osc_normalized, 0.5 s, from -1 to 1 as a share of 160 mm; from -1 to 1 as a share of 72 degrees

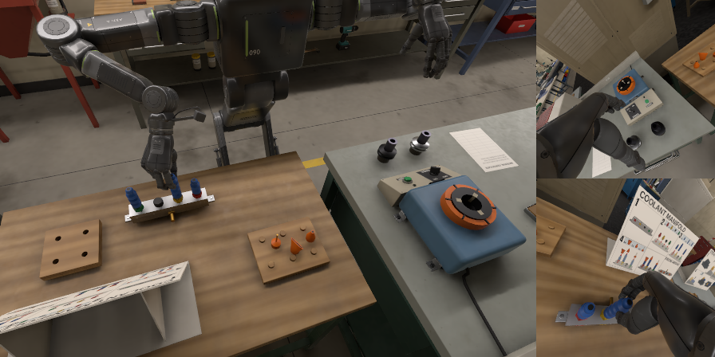R 359 -372 976, 2 3 -100, 90 -43 1, 18, tips 15 29 124, 24 63 125, 6 61 125, -10 43 56, -22 42 51. L 332 351 1224, 0 0 -100, -100 0 0, 96, tips 15 12 123, 21 -106 124, 4 -106 125, -13 -107 122, -28 -104 102. Base. Camera 917 -317 1640, -57 25 -78, 33 94 6

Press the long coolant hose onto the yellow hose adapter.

[0.000, 0.007, -0.058, 0.000, 0.000, 0.000, 0.93, -0.003, -0.020, 0.010, -0.001, 0.011, 0.005, 0.000, 0.000, 0.000, 0.000, 0.000, 0.000, 0.000, 0.000, 0.000, -0.001, 0.005, -0.001, 0.000, 0.000, 0.000, -1.00, 0.000, 0.000, 0.000, 0.000, 0.000, 0.000, 0.000, 0.000, 0.000, 0.000, 0.000, 0.000, 0.000, 0.000, 0.000, 0.000, 0.000, 0.000]
